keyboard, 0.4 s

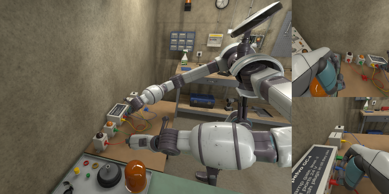R -159 765 1056, -51 85 7, 36 14 92, 1, tips 24 41 134, 27 69 136, 9 56 79. L -38 573 549, -5 76 65, 100 0 8, 12, tips 24 -36 133, 26 -81 136, 9 -55 93. Base. Camera 803, 0 49 87, 100 1 0

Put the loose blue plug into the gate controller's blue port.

R> z11 thumb 0 -8 0 index -1 11 -1 middle 0 0 6
